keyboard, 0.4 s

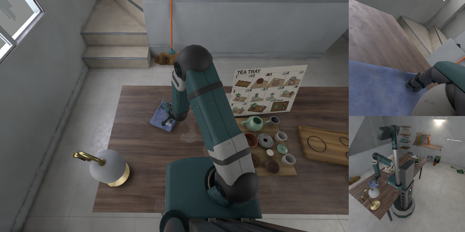R -45 821 488, -5 100 9, -41 -10 91, 96, tips 15 -12 122, 21 101 126, 4 106 125. Base. Head 0 60. Camera 848, 0 87 50, 100 0 0

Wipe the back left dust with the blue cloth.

> d96 w5 e11 thumb 0 3 1
